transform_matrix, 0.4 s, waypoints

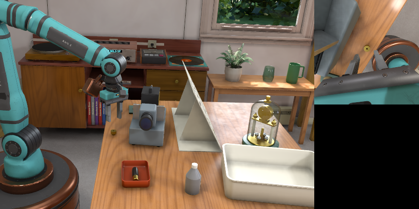R 502 39 82, 1 0 -100, -49 -87 0, 43. Camera 1094 -1246 725, -28 88 -38, 95 32 5
matrix: 0.874 -0.486 0.006 0.502 -0.486 -0.874 0.000 0.039 0.005 -0.002 -1.000 0.082; gripper: 0.043

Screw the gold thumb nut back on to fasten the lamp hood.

matrix: 0.875 -0.484 0.003 0.501 -0.484 -0.875 0.000 0.039 0.002 -0.002 -1.000 0.017
